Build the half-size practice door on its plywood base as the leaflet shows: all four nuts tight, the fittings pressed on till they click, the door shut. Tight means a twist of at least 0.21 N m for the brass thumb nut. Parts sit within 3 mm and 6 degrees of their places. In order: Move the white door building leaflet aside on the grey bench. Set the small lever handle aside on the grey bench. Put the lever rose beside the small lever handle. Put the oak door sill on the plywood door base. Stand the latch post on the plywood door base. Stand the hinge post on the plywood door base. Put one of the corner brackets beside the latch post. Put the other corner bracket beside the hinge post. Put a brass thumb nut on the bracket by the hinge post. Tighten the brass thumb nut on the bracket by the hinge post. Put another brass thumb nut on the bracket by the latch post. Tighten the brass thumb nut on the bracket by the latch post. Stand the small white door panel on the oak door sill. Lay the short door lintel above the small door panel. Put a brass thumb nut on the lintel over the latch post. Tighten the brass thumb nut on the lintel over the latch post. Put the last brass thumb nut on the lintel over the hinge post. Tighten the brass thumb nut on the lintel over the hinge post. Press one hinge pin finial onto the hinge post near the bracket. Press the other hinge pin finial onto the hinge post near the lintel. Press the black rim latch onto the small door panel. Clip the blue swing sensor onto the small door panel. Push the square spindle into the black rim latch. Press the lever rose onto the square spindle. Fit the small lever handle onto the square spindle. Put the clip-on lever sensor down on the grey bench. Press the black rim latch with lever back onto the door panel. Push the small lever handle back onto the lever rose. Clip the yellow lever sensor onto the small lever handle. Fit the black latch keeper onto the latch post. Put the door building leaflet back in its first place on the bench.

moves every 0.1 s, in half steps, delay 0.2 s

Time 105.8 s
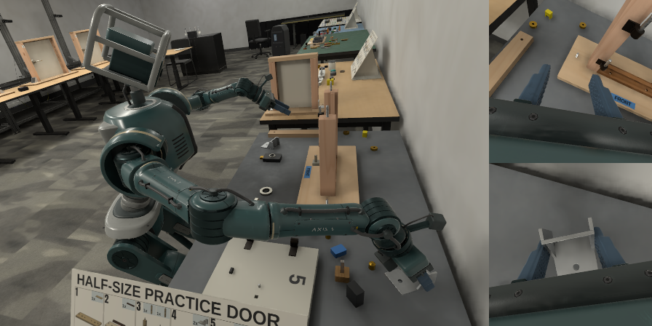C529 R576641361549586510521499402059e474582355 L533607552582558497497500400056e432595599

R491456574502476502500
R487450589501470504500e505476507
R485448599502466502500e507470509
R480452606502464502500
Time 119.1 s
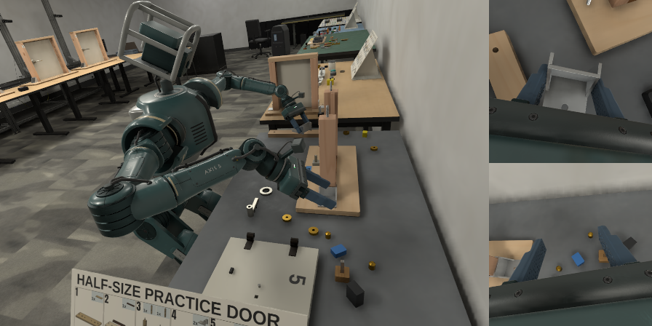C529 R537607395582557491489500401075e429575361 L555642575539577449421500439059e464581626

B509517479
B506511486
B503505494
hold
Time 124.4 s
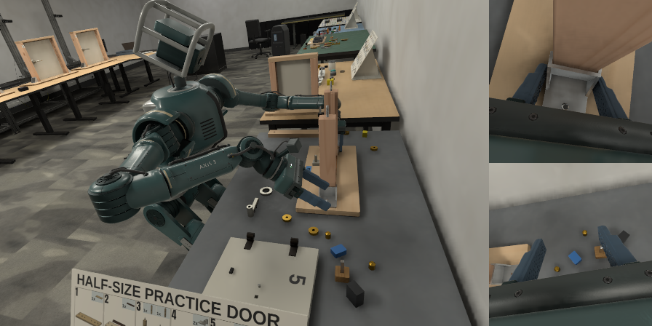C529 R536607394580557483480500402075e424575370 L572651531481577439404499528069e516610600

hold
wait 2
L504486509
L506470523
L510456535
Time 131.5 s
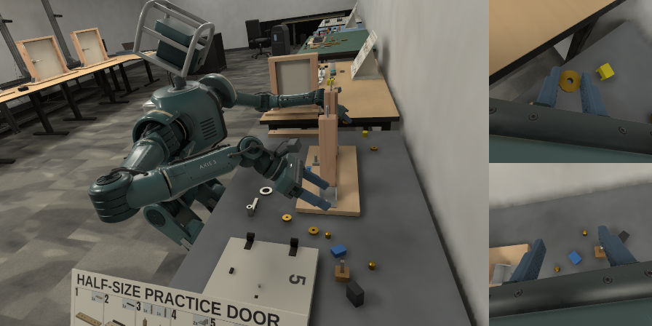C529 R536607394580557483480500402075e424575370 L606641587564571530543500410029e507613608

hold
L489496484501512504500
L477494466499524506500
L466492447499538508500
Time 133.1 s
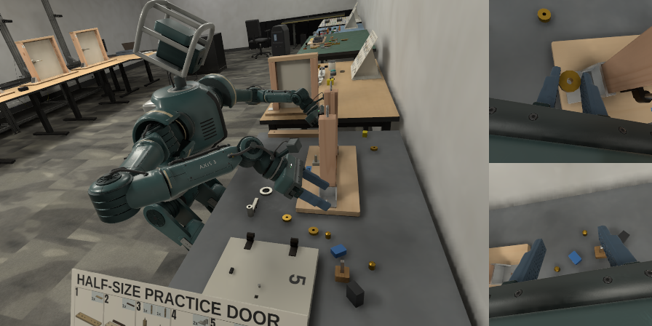C529 R536607394580557483480500402075e424575370 L578638544556571457439500421029e495605621

hold
hold
hold
L498506490
L496514480
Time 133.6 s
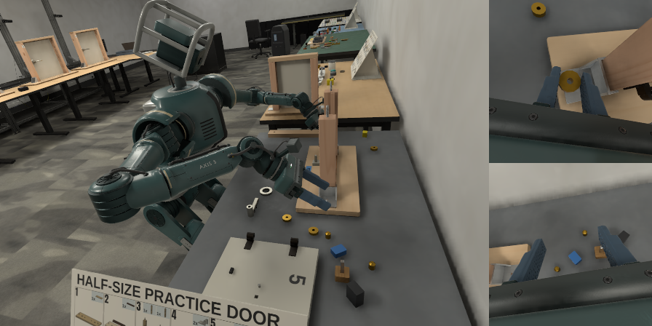C529 R536607394580557483480500402075e424575370 L578641543555571456438500422029e495606621

L497518482
L496516489
L497510496
hold
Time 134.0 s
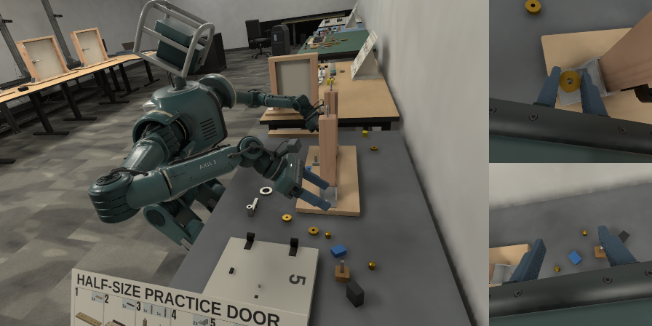C529 R536607394580557483480500402075e424575370 L577643540555571456438500422029e496609619

hold
L502504500
L502508500
L500510500
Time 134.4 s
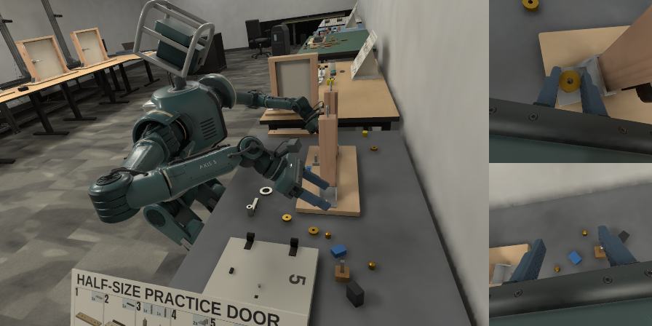C529 R536607394580557483480500402075e424575370 L577645540555571456438500422029e496610619

L500510500
hold
hold
hold
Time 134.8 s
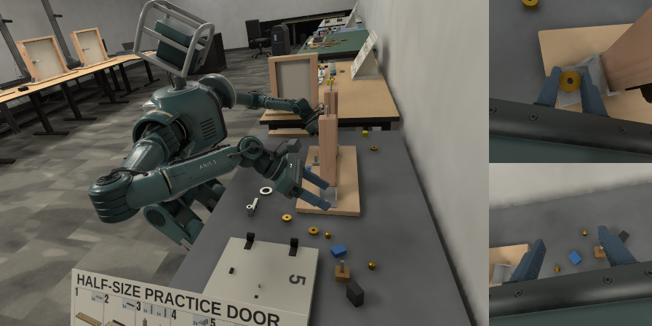C529 R536607394580557483480500402075e424575370 L577647540555571456438500422029e495611619

L500508500
L500514500
hold
hold
L500504500500524500500
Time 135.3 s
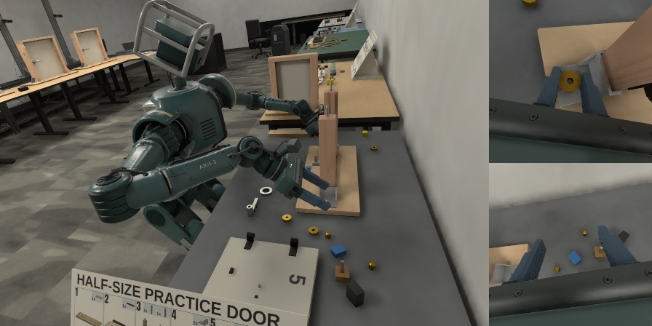C529 R536607394580557483480500402075e424575370 L577648540555571456438500422029e495611618

L500504500500546500500
L500504500502558500500
L500504500502564500500
L500504502502568500500
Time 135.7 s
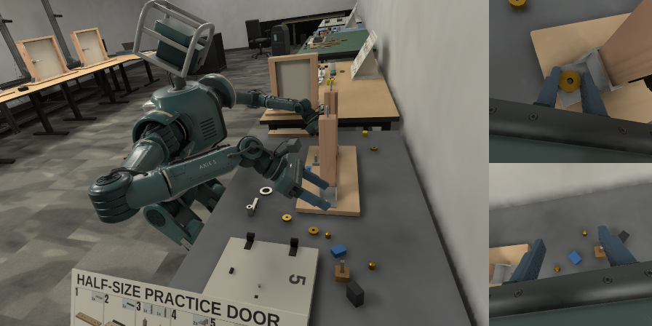C529 R536607394580557483480500402075e424575370 L577648539547571447425500433029e496609619

L500504502502580500500
L500506502502596500500
L498506502502600500500
L500506502502598498500
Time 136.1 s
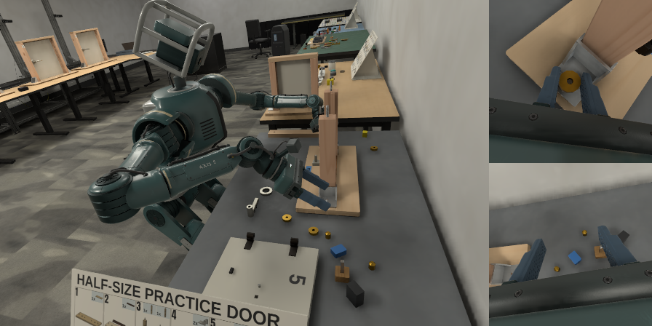C529 R536607394580557483480500402075e424575370 L576648539513571431402499481029e503612613

L501506504500588498500
L503506504500572498500
L505506503502548498500
L506506501502522498500
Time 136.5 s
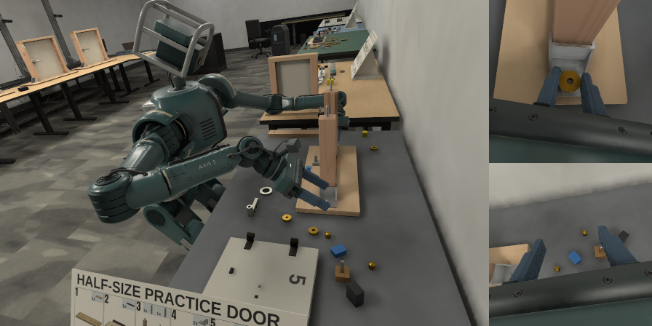C529 R536607394580557483480500402075e424575370 L574648539463571440414498551029e522611590

L506506501
hold
hold
L506510499502476498514
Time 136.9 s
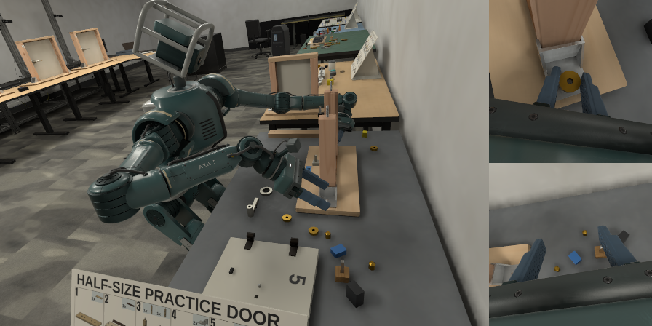C529 R536607394580557483480500402075e424575370 L574648540450571450428498569029e528606580

L504512497502450498508
L504506497500424498500
L506498499500406498500e410526620
L509498502500396500500
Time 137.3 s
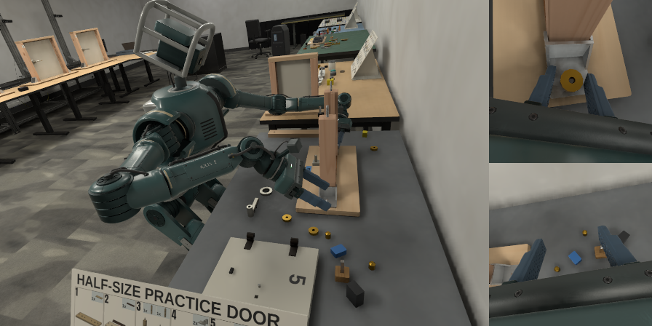C529 R536607394580557483480500402075e424575370 L575650539464572440413498550037e523611587

L509498502498392500500
L507496503498402498500
L504496501498418498500
L504498501498426500500e467486528
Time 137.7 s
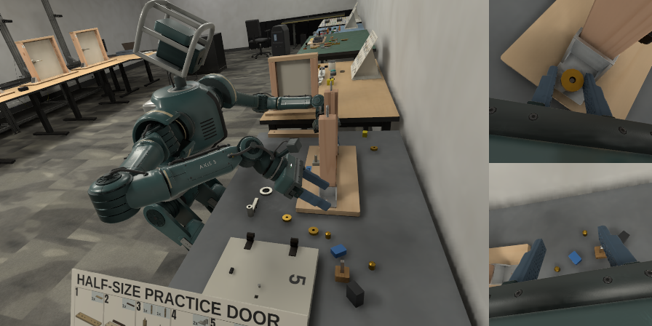C529 R536607394580557483480500402075e424575370 L576650539516572433403499476037e504613611

L502500502498428500500e471522507
L502500502498426500500e477548488
L503500504500426500500
L505498507500430498500
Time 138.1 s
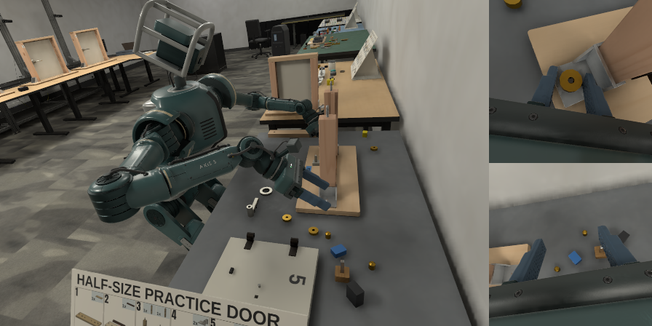C529 R536607394580557483480500402075e424575370 L577650539550571451430500428037e495612618

L505500507500436498485
L503500504500470500500
L500500500500516500500
L500500498500550500500
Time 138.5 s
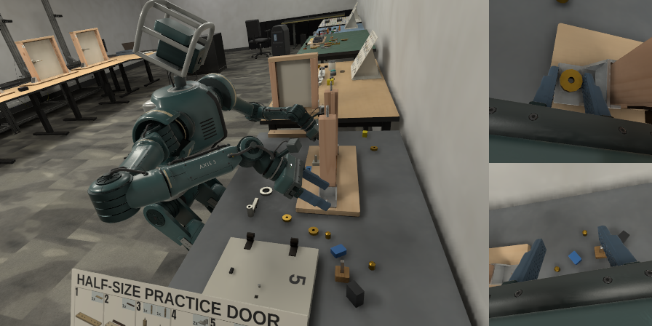C529 R536607394580557483480500402075e424575370 L577649540568570479471500404030e494624611

L497500496500566500500
L497500496502572500500
L498500498502572500490
L498500498502570500500
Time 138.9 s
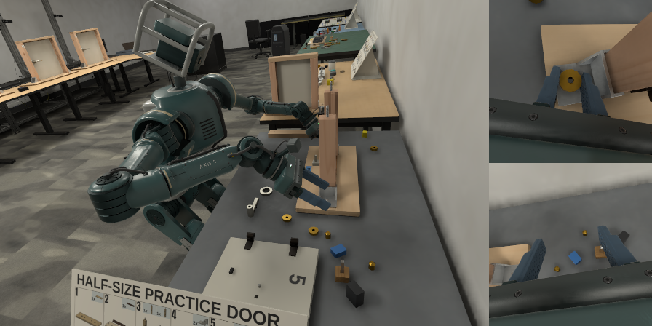C529 R536607394580557483480500402075e424575370 L577649539555571456438500422029e494616616

L498500500502570500500
L498500500500578500500
L496502501500592500500
L496502501500600500500
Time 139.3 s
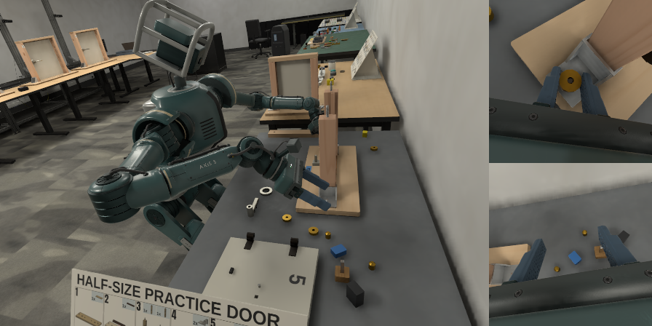C529 R536607394580557483480500402075e424575370 L576649539523572434406499465029e498612616

L494502501500602498500
L494504501500598498500e594468391
L496502503500582500500
L498502502500554500514
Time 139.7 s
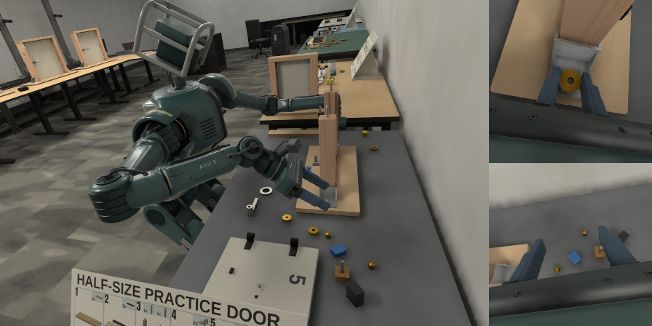C529 R536607394580557483480500402075e424575370 L574649539472571435407498538029e515614598

L500502500500506498508
L504502497500460498500
L506500501500424500500
L508498501500404500500
